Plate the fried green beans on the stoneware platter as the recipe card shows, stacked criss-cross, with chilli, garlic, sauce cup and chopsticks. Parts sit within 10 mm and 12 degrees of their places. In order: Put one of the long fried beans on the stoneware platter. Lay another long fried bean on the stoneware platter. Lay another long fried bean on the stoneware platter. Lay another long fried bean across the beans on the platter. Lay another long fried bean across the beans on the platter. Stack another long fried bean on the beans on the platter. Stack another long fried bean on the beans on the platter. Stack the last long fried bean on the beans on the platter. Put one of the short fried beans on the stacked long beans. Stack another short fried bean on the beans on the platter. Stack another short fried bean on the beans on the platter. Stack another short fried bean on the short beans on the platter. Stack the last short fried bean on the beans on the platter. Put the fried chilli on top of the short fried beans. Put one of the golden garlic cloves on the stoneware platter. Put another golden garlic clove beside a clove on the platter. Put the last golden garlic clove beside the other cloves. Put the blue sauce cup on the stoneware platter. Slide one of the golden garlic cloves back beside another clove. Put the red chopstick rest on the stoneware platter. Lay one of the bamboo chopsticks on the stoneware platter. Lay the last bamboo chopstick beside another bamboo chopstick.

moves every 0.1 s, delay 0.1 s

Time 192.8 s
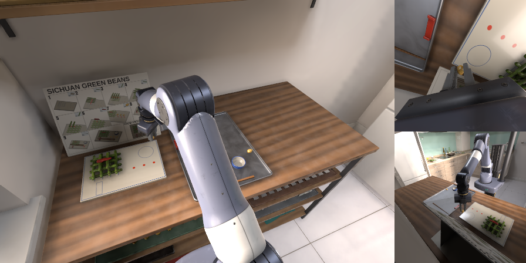C544 R451651400489598514452507412018e494554328

R491498478500518500500
R491499478500517500500
R491499478500518500500
R490499478500518500500
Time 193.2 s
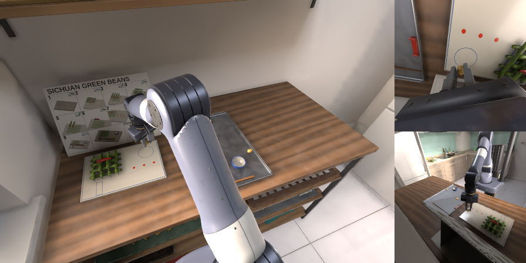C544 R446651391493598516431507428018e492551322

R490499478500518500500
R491499479500518500500
R491500479500518500500
R491500479500517501500
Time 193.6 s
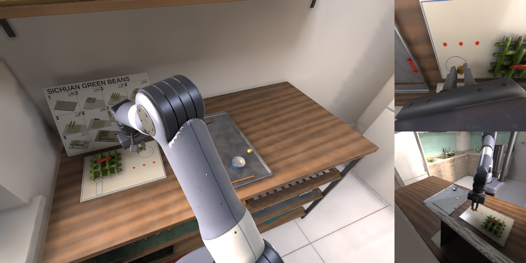C544 R441651381498599517414507450018e489549317

R491501478500518501500
R491502479500518500500
R491503480500518500500
R493504482500518500500
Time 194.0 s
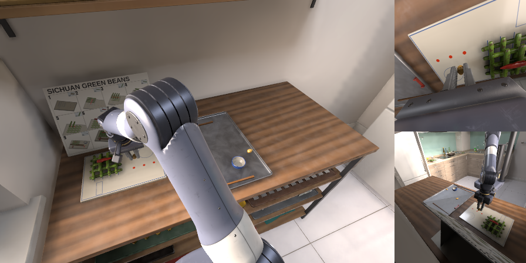C544 R437652373502598517403506475018e485548313

R495505487500515500500
R497505491500511500500
R499503496500506500500
hold
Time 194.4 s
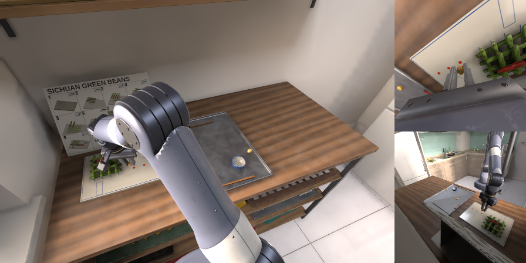C544 R434654367506598516400507497018e482549311

hold
hold
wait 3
R503508500
R505516502
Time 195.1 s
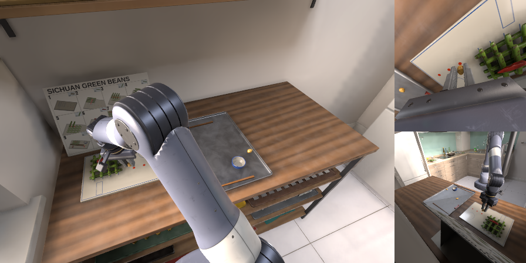C544 R434655367506598516400507499018e482549311

R504515502499501500500
R503510501
R502507500
R501505500
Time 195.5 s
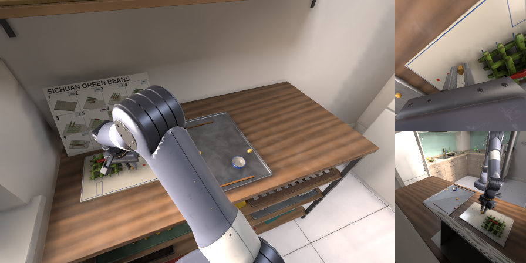C544 R435661367507599515400507500018e480552313

hold
hold
hold
R502499499500500500510
R502499499500500500507
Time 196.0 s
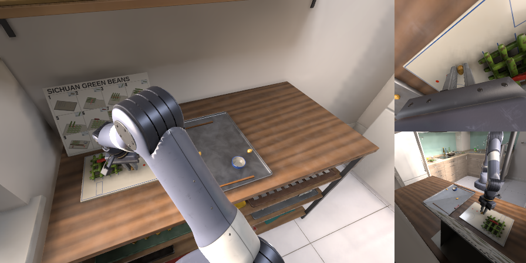C544 R435662367507599515400507500018e480553314

R501499500
hold
hold
hold
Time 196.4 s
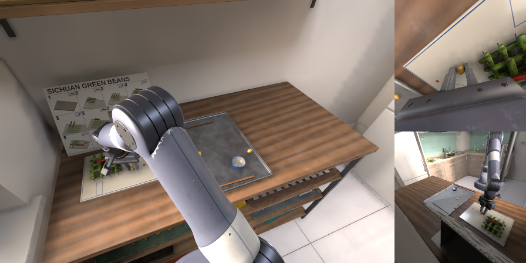C544 R435662367507599515400507500025e480553314

R501488498
R502477497500500501505
R514473501500502501500
R530477507498504501500
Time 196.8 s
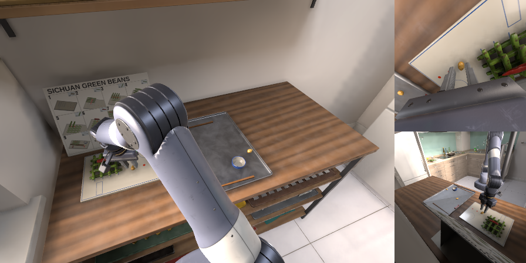C544 R435656367506599515400506500029e482550312

R544484512497505501500
R552491515497506501500
R555496516497507502500
R554498516497507502500
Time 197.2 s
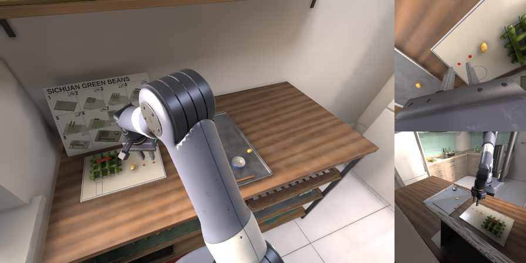C544 R455650372505599511400504508030e493544312

R554499515497507501500
R554499515497507501500
R554500515497507502500
R555500516497507502500
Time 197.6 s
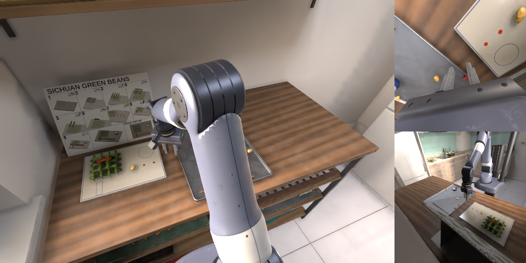C544 R478650379503600506402502518030e504541315

R551502515497506502500
R544504513498506501500
R535507510498506501500
R525508507498504501500
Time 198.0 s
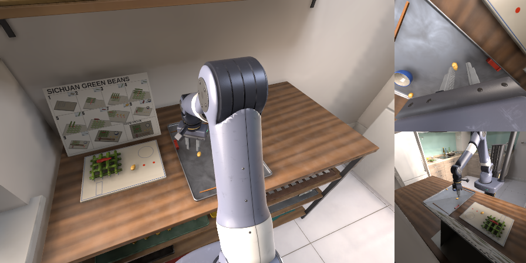C544 R499652385500600502404500528030e514541319

R513505503499502500500
R504502500
hold
hold
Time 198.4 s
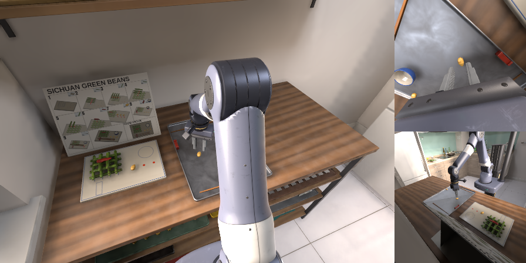C544 R504654386500600500405500530030e517543322

hold
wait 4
R500509500
R499518500500499500500
R499521499
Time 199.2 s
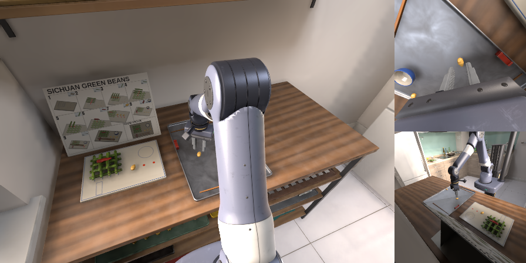C544 R503655386500600500405500530030e516543323

R500519499
R501514499
R501508499
R501503500
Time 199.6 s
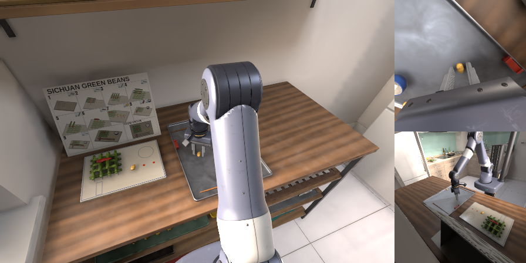C544 R503664386500600500404500529030e515547327

hold
hold
R500499499500499500494
hold
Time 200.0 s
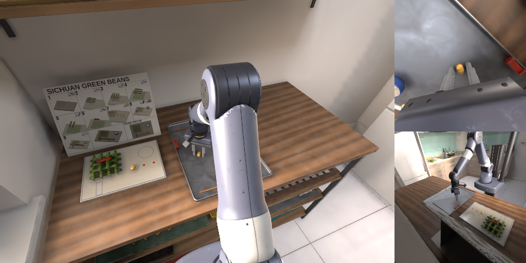C544 R503665386500600500404500529030e515547328

R500500499500500500494
R501500500500501500494
R501499500500500500494
R501499499500500501494
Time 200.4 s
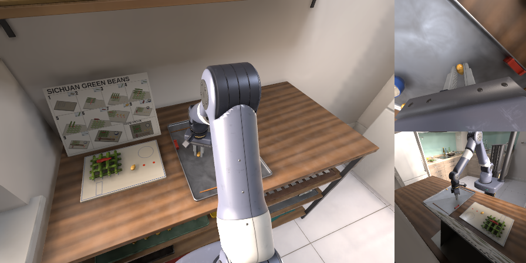C544 R503665386500600500404500529017e515547328

hold
R500500499500500500494
hold
hold
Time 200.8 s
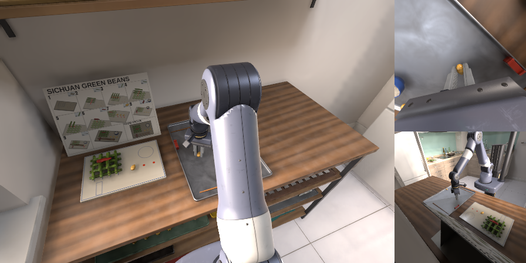C544 R503665386500600500404500529016e515547328

R501499500
hold
hold
R500488499
R499476499
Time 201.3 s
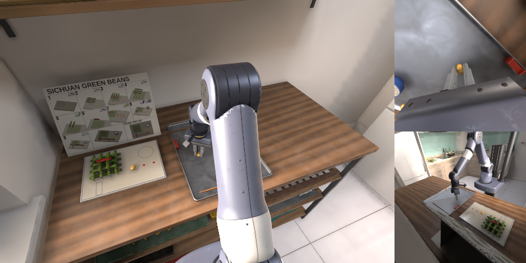C544 R503665386500600500404500529016e515547328

R489473496
R477477493500499500500
R466483490500498500500
R459489488500498500500
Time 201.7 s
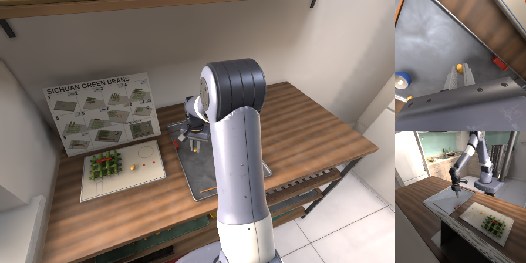C544 R498654385500600500404500528016e514543322

R455494488500498500500
R454498487500498500500
R455500487
R456500488500498501500
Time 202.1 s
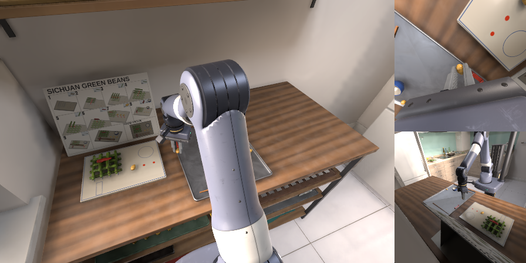C544 R479652380501600500403501526016e506543319

R455500488
R455501487500498500500
R458502488
R463504489500498501500
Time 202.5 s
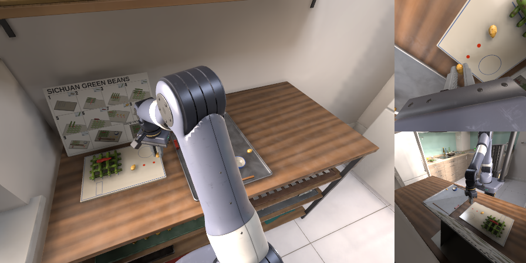C544 R458652375501600500403501523016e496545317

R471506491
R480508494
R490505497501499500500
hold
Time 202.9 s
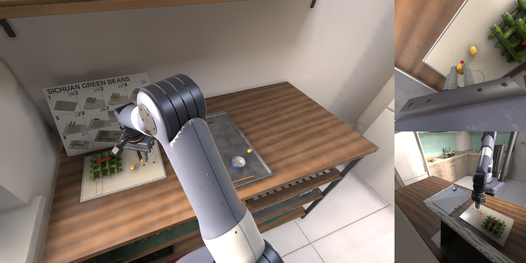C544 R445655372500600500402500521016e489549318

hold
hold
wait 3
R502499500
hold
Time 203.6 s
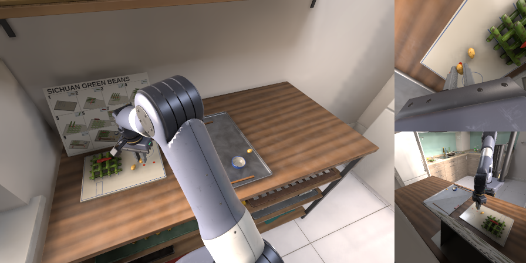C544 R444655372500600501402500520016e489549318

hold
hold
R501508500499500500500
R501516500
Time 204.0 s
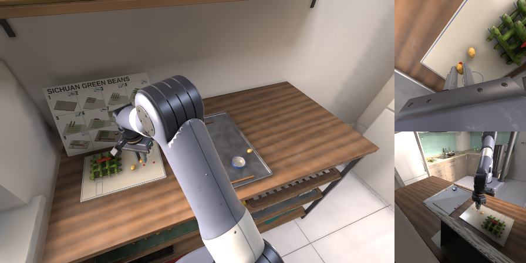C544 R444655372500600501402500520016e489549318

R501515500499501501500
R501510499
R501507499
R501505499
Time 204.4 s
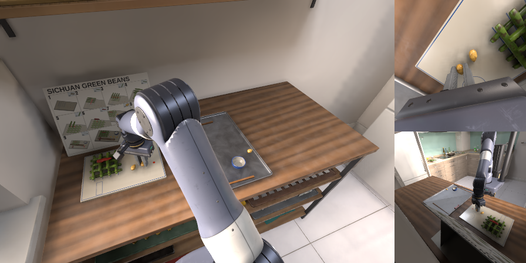C544 R444662372500600499402500521016e487552320

R501502499
hold
hold
R501499500500500500510
R501499500500500500507
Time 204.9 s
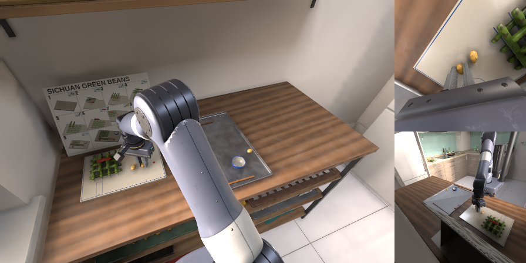C544 R444663372500600499402500521016e487553321

hold
hold
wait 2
R501488499
R504476500500500500506
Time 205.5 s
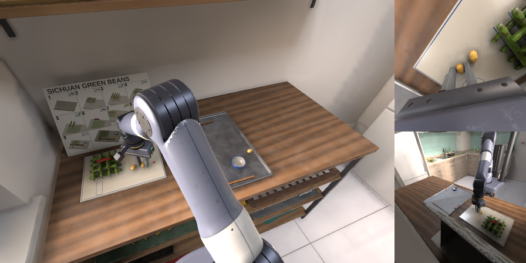C544 R444663372500600499402500521023e487553321

R516472502501503500500
R530476504500507500500
R543483506500509500500
R551490508500510500500
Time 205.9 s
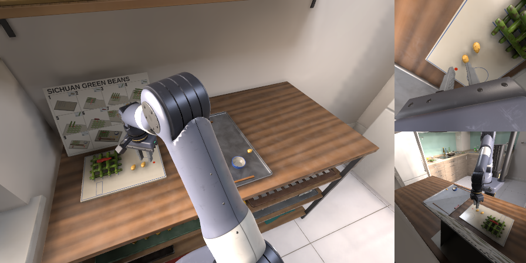C544 R451653373500600500403500526029e493547317

R554495509500511500500
R555498509500511500500
R555499508500510500500
R555499508500511499500
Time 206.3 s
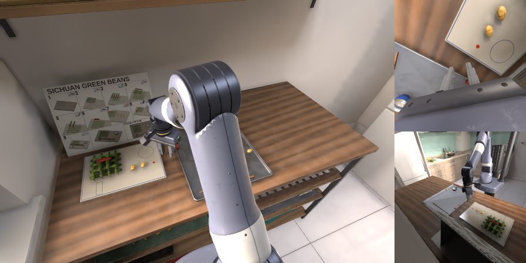C544 R473650376499600500409499541029e504542316

R555499508500511499500
R554500508500511499500
R555499508500511500500
R554499508501510500500
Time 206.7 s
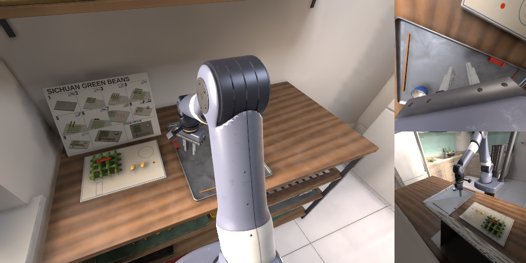C544 R497650380500600500417500556029e515539316

R555499509501511499500
R554500509500511499500
R555500509500511499500
R554500508500510499500
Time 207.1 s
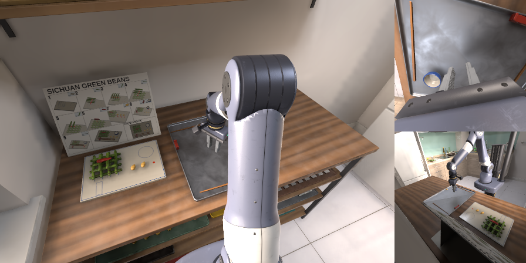C544 R521650383499600500427499569029e525539318

R554499508500510500500
R553500508500511500500
R551502508500511499500
R546505507500510499500
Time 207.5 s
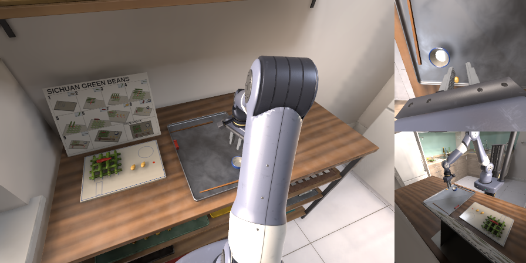C544 R545650387499600500439500579029e535541320

R534507505500509499500
R524508504501507499500
R511505502
R504501500500501500500
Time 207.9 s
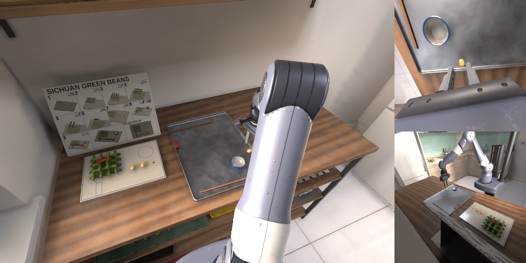C544 R561653389500600500450500587029e542545324

hold
hold
R499500499
hold
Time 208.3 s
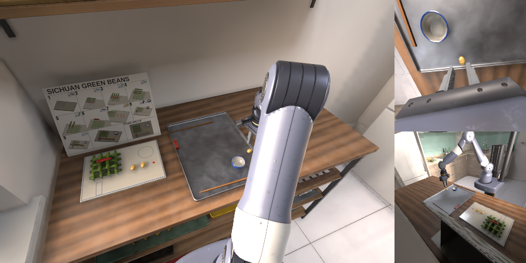C544 R562654389500600500451500587029e543545324

R499500499
R498500499
hold
hold
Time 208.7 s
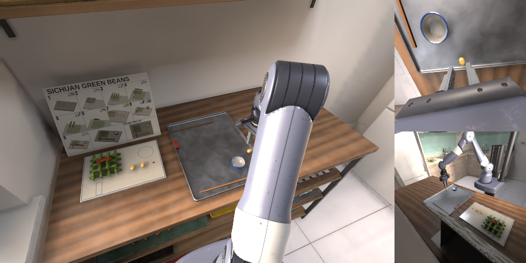C544 R561654389500600500451500587029e542545324

hold
R498509501500505500500
R497519503500509500500
R498522502500507500500
R500519500
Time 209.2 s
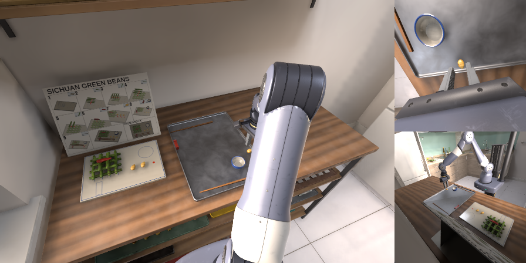C544 R560658390500600500457500590029e543547327

R500513499
R500507499
R500503499
hold
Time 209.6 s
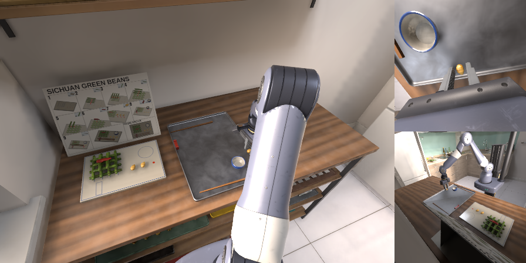C544 R560664390500600500459500591029e543550330

hold
R500499500501500500494
hold
R500500499500500500494
R500500499500500500494
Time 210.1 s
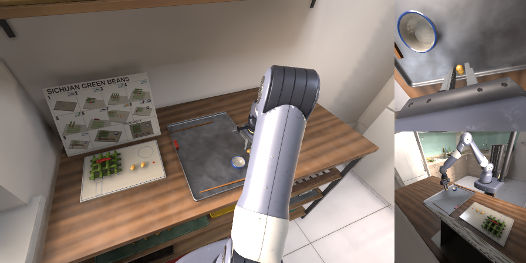C544 R560665390500600501459499591023e543550330

hold
R500499499500500500494
hold
R500499500500500500494
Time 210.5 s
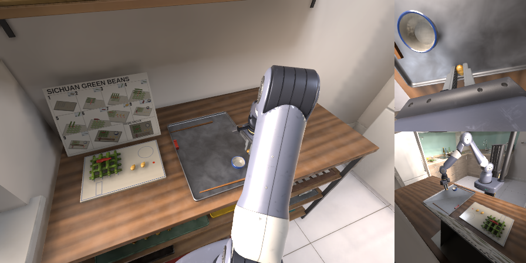C544 R560665390500600500459500591017e543550330

hold
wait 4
R501499499
hold
hold
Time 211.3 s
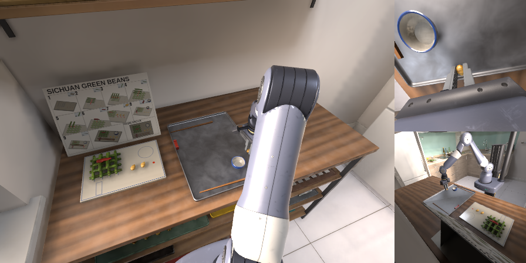C544 R560665390500600500459500591016e543550330

hold
R500488499
R498476499500499500500
R486472497500496500500
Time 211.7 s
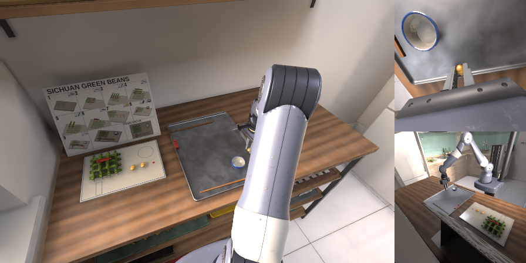C544 R560661390500600500459500591016e543549329

R472474495500492500500
R459482493500489500500
R450489491499487500500
R446495490499486500500
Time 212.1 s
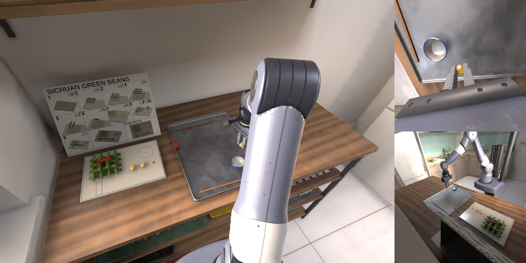C544 R546652388500600501448500585016e537543323

R445498490500486500500
R445500491500487501500
R445500491500487501500
R446500490500487501500
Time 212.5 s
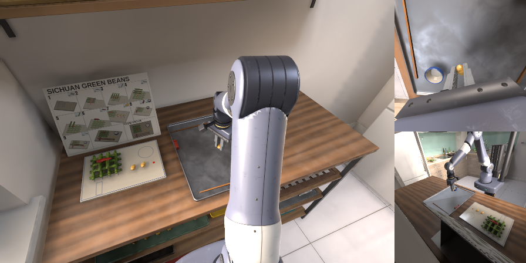C544 R522651385501600500431500573016e526540319

R445499490500487501500
R446499491500487500500
R447500491500487500500
R446500491500487501500
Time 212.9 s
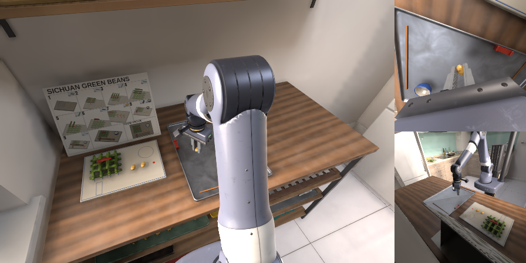C544 R498651381501600500418501557016e516540318

R446500491500487501500
R446500491500487501500
R445501491500487500500
R450503491500487500500
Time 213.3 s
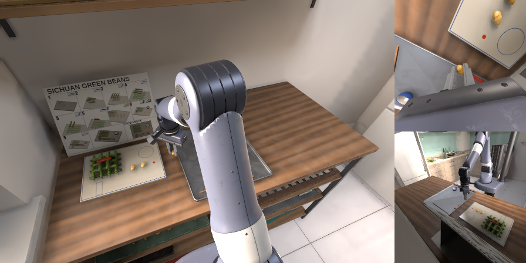C544 R474651378501600500408500540016e505542317

R456505492500487501500
R466508494499489501500
R477509496500492501500
R489506498500495501500
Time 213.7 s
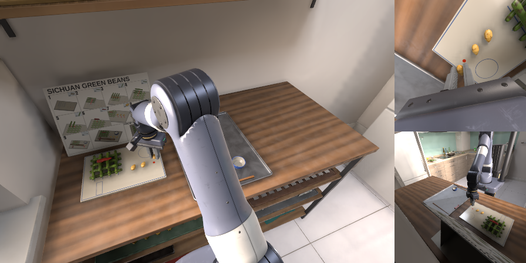C544 R456654375501600500403501523016e495546318

hold
R501499499
hold
hold
hold
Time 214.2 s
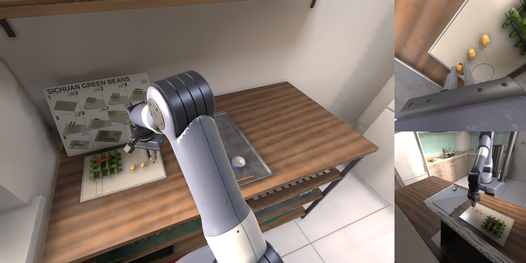C544 R454655375500600500402500520016e493548319

R502499500
hold
R502499500
hold
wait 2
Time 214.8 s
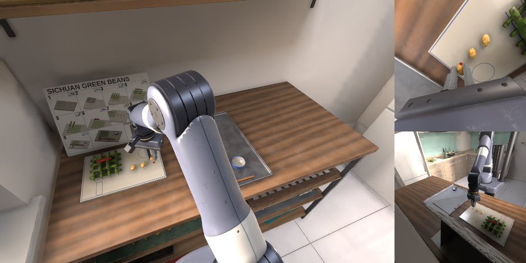C544 R454655375500600500402500520016e494548319

R500507500
R500514500500501500500
R500514500
R501510500501500500500
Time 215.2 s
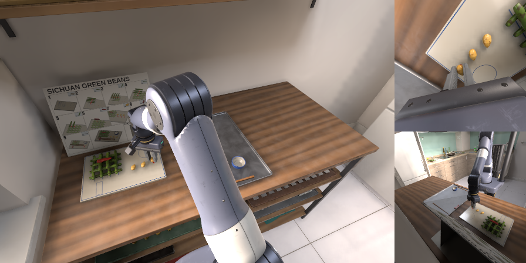C544 R454659375500600500402500521016e493549320

R501507499
R501505499
hold
hold
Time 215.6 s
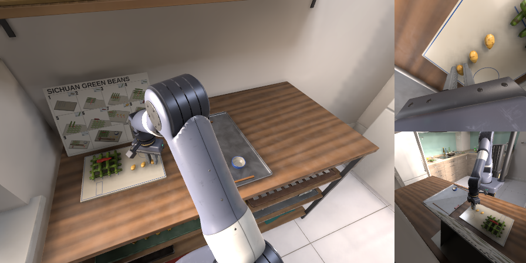C544 R454663375500600500402500521016e492551322

hold
R501500500500500500510
R501500500500500500507
hold
